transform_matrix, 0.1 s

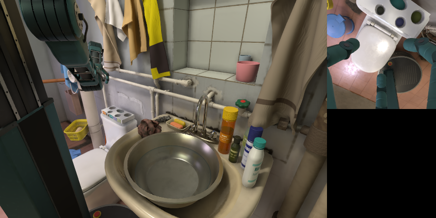R -69 582 289, 1 21 -98, 74 -66 -13, 78, tips 0 -47 153, 41 23 152, -41 24 152. Base. Camera 331 -455 577, 1 91 -42, 100 -2 -1
matrix: 0.673 0.739 0.008 -0.069 0.722 -0.660 0.206 0.582 0.157 -0.133 -0.979 0.289; gripper: 0.078; thumb: 0.000 -0.047 0.153; index: 0.041 0.023 0.152; middle: -0.041 0.024 0.152
base: 0.000 0.000 0.000

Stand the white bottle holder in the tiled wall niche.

matrix: 0.673 0.739 0.008 -0.069 0.722 -0.660 0.206 0.582 0.157 -0.133 -0.979 0.267; index: 0.040 0.023 0.153; middle: -0.041 0.023 0.153
